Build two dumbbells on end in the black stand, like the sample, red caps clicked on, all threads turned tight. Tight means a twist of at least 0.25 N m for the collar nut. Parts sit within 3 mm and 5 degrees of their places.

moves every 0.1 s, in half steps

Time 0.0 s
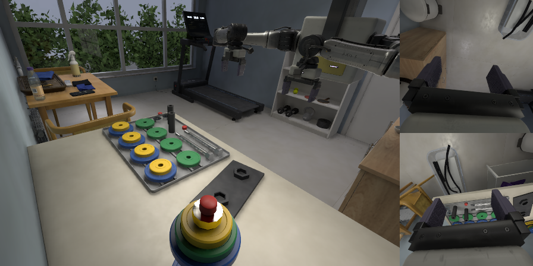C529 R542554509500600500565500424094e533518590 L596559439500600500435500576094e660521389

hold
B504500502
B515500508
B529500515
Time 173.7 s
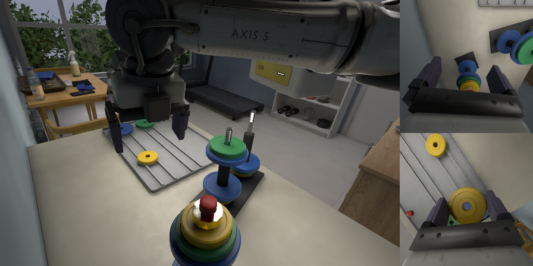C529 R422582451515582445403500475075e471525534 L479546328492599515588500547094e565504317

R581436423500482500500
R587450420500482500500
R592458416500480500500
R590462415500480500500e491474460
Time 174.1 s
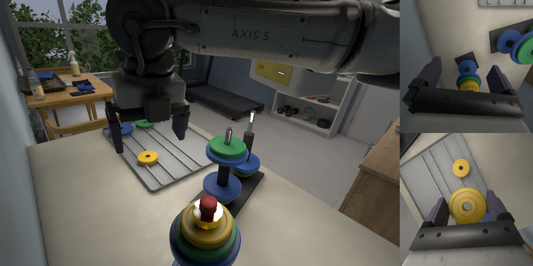C529 R442571433522582448408500461075e470518529 L479546327492599515588500547094e565504317

R592466414499482499500e492474450
R590466415499482499500e494480446
R593466415500482500500e496478439
R593468415500482500500e498478429
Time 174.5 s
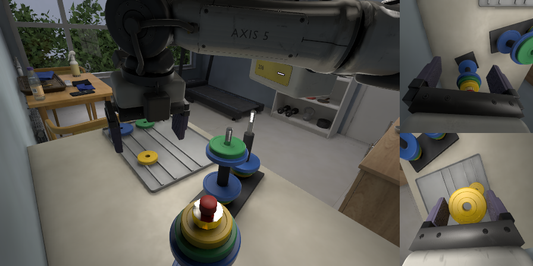C529 R462565415529582451414500449075e468513517 L479546327492599515588500547094e565504317

R592468414499480501500e502478428
R590466415497480500500e505480422
R592466416499482499500e510480415
R590466415500482500500e514484411
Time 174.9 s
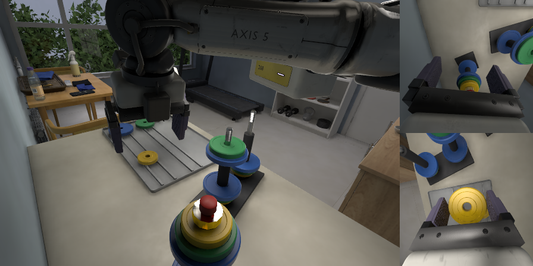C529 R483558396536582455422500437075e469508500 L479546327492599515588500547094e565504317

R592470416500482500500e520484409
R592468416500482500500e526486406
R592468416500482500500e533488405
R590466415500482500500e540490404
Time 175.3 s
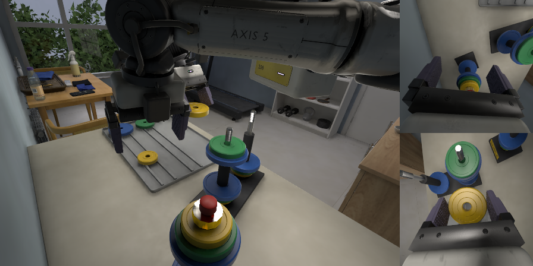C529 R503552377542582461432500427075e475505479 L479546327492599515588500547094e565504317

R586468419499482499500e545490404
R581474426499484499500
R566486439499488501500
R550500454499492501500
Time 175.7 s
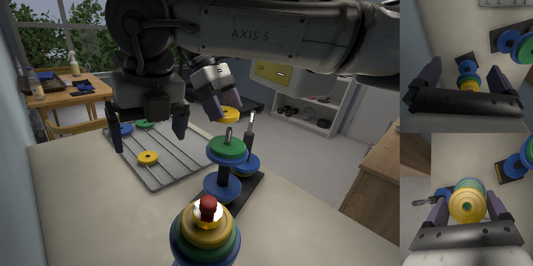C529 R519548362546582466440500420075e485504460 L479546327492599515588500547094e565504317

R530512473500496500500
R513516488500498500500
R502510496
hold
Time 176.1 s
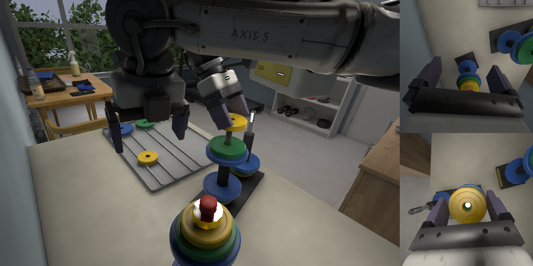C529 R522551360546582466441500419075e488506456 L479546327492599515588500547094e565504317

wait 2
R499502501501500501500
R499506501503500503500
R499510501
R499510499
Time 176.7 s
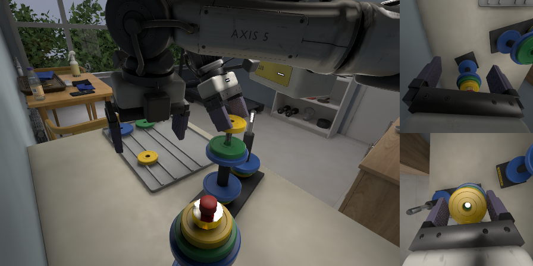C529 R522552360545583467441500419075e488507455 L479546327492599515588500547094e565504317

R499510499
R500510500
R499508501
R499504501
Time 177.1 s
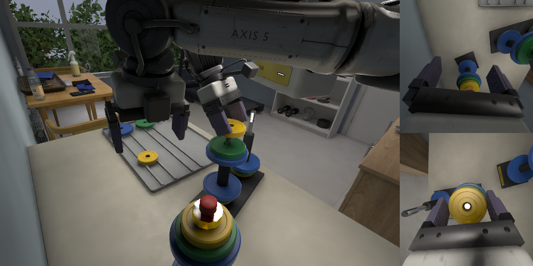C529 R522555360545583467441500419075e488508455 L479546327492599515588500547094e565504317

hold
hold
hold
R499516499
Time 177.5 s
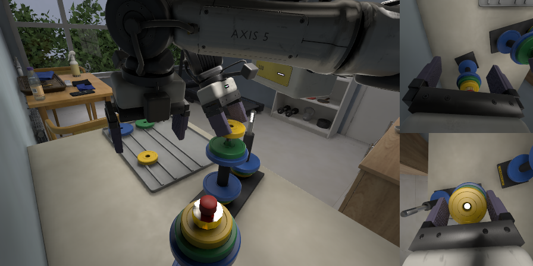C529 R522556360545583467441500419075e488509455 L479546327492599515588500547094e565504317

R499534499e502514496
R500538500
R500530500
R499520501
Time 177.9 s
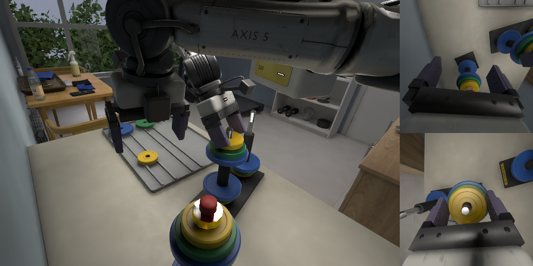C529 R522564360545583468442500419075e488513455 L479546327492599515588500547094e565504317

R497508500
R497502500
R500506500500500500514
R500504500
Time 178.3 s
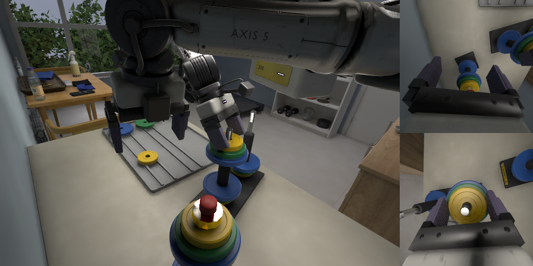C529 R522564360545583467442500419075e488514455 L479546327492599515588500547094e565504317

hold
hold
hold
hold
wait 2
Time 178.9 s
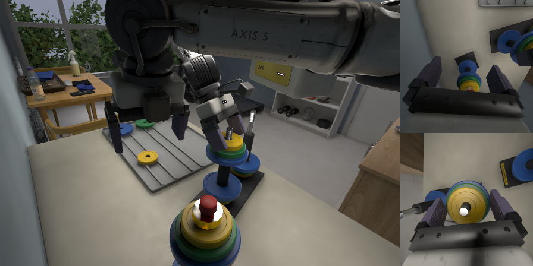C529 R522565360545583467442500419089e488514455 L479546327492599515588500547094e565504317

R496496504
R487486512
R471476524
R457472533
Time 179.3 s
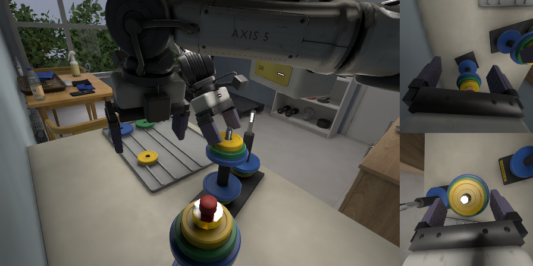C529 R517561363545583467441500419089e486512458 L479546327492599515588500547094e565504317

R452478536
R457486533
R469494525e485490525
R481498518
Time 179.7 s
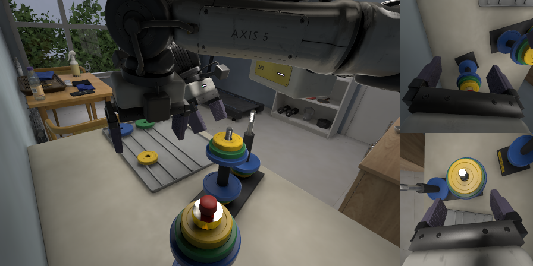C529 R509558370545583467442500419089e481510465 L479546327492599515588500547094e565504317

R491500508
hold
hold
B500500499
B504502489
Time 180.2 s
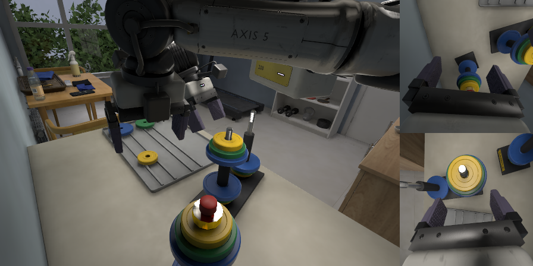C529 R509558370545583467442500419089e480510466 L479546327492599515588500547094e564504317

B512505472
B519507456
B522508449
B519509454
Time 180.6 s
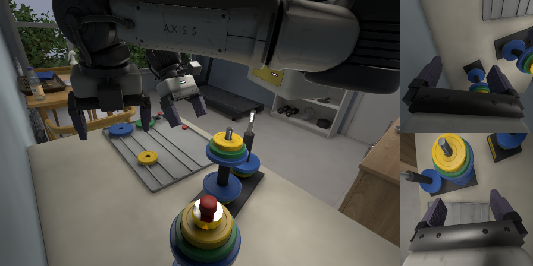C529 R493558376541583462433500426089e476510474 L458546337493599516593500537094e542504317

B513507469
hold
hold
hold
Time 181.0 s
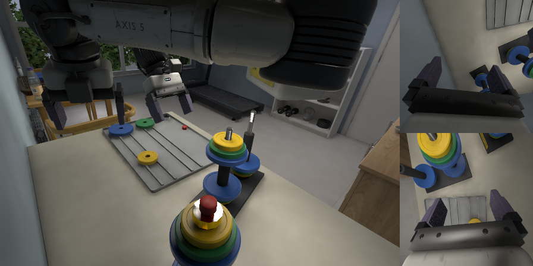C529 R486558379539583460429500430089e474510478 L449546341494599516595500532094e532504317

hold
hold
hold
hold
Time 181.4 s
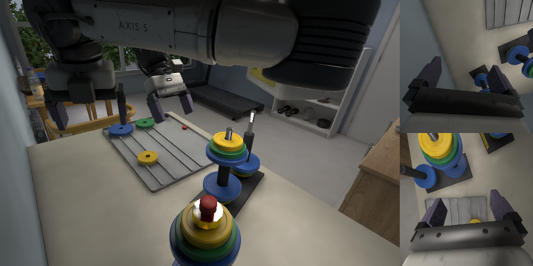C529 R486558379539583460429500430089e474510478 L450546341494599516595500532094e532504317

R500488503500496500500
R494476508501492501500
R482476522504484504500
R473484538505472506500 L500498500
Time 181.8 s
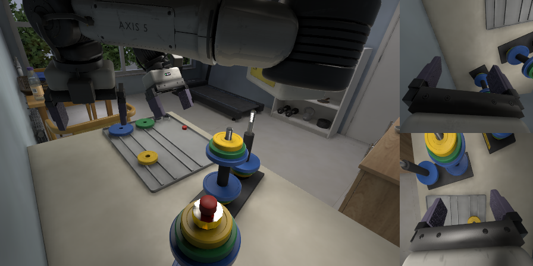C529 R484555381540584464434500425089e474508478 L450546341494599516595500532094e532504317

R459500556505460509500 L500490503
R447518570508448512504 L498480510500498500500
R440532579508440515500e495506515 L493478525
R438542584506438516500 L489486545500496500500
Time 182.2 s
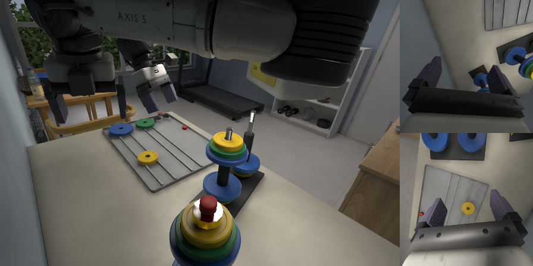C529 R474558395543589484465499406089e473510482 L449543344494599516595500533094e531503318

R435546583505436517500 L483510570500492500500
R435548583503436519500 L479534590500490500500
R434546582499436520500 L477552599500488500500e453512535
R434546582498436518500 L474558602500488500500e454512539
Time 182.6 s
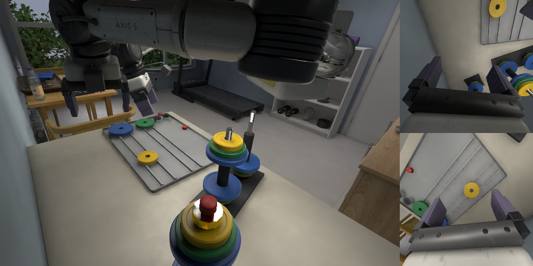C529 R459568413533594503513499401093e471513488 L445549362493599515592500540094e524504323

R434544579496436517500e493506539 L474562602501488499500e447520546
R433544578494436517500e491504546 L475564604501488499500e450524549
R434544576491436517500 L475564604501488501500e447526554
R436546578489436515500 L475564604501488501500e451524559
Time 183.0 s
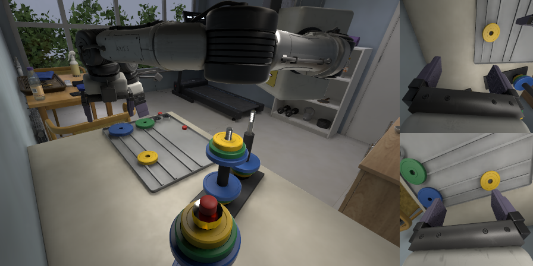C529 R445577430517598511557499418093e469514498 L439563384492599515588500548094e512509334

R434544576488436514500 L475562604500488500500
R434544573487436512500 L477562602500486500500
R434542573485436511500e501518564 L475560604501486501500
R437546574484436509500e504522564 L474562602500488500500
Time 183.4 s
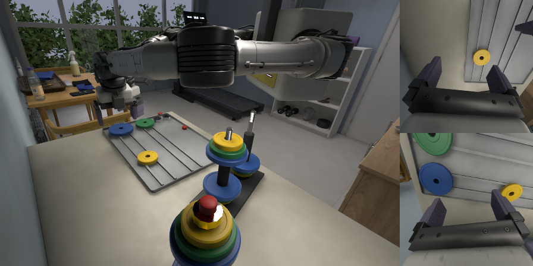C529 R431587447504600506589499455093e469520512 L434576407491598515582500557094e501516350

R437544574484436506500e507530558 L474562602499488501500
R437544574483436505500e508536550 L477564602499488501500
R439542569481436503500e508536539 L477562602500488500500
R443544568483438499500e509542522 L474562602501488501500
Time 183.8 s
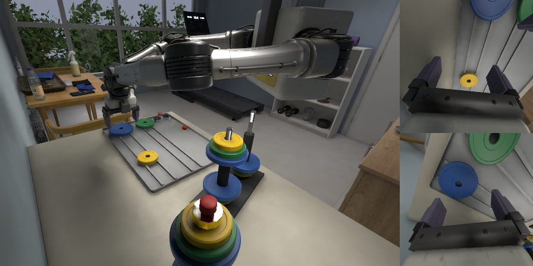C529 R417597463500600493600500501093e470527523 L428590429490599513577500564094e493524372

R452546560485444498500e507544505 L476564598501488501500
R464548546487454498500 L479566587500490500500
R476546530492466500500 L484564566499492501500
R485540516494480500500 L489556545499494501500
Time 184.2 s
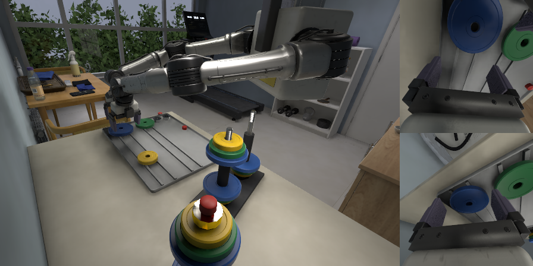C529 R408607474506599485594500535093e472536522 L424604449488599512572500570094e492535396

R493530507497490500500 L495544521
R497516500 L495530507501498501500
R499506499 L496514498
hold
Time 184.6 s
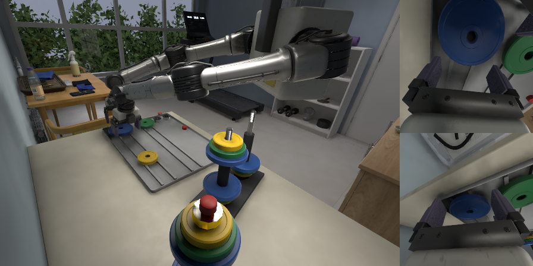C529 R407611475507598484592500539093e472539519 L423611452488598513570500571094e494540403

L500498500
hold
R500500500
R499506499 L499504499
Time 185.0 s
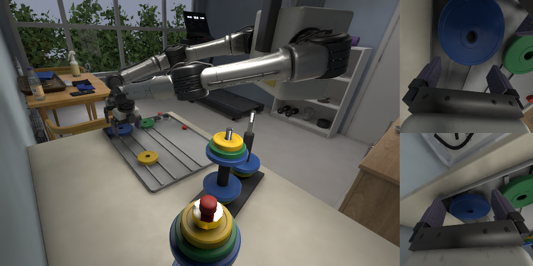C529 R407611475507598484592500539093e472539519 L423611452488598513570500571094e494540403

R497512497 L500510497497500500500
R500516497 L501516499
R501518499 L500520500
R500516500 L500516500
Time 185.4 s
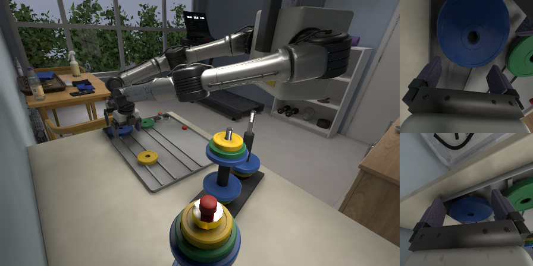C529 R407614474507598484592500539093e473541517 L423614451488599511570501571094e495542405

R500512500 L500510500
L499504499
hold
hold
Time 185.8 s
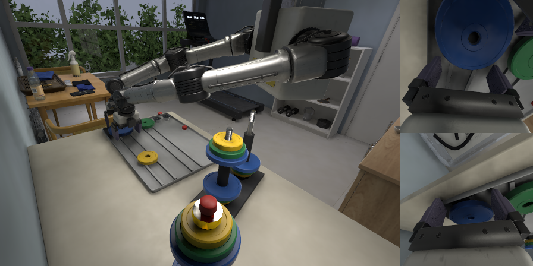C529 R407616474507598484592500539093e473542516 L423616451488599511570501571094e495543406

R500500500500500500486 L500500500500500500486
hold
hold
hold
hold
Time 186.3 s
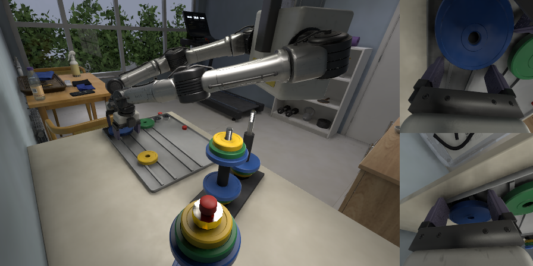C529 R407616474507598484592500539080e473542516 L423616451488599511570501571080e495543406

hold
R500500497 L497500503
R503500492 L494500508
R509500486 L491500514
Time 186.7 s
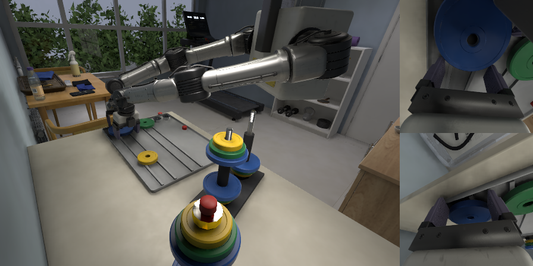C529 R407616474506599484592500539081e473542516 L422616452488599511570501571081e495543409

R512500481 L488500516
R515500478 L488500519
R515500478
hold
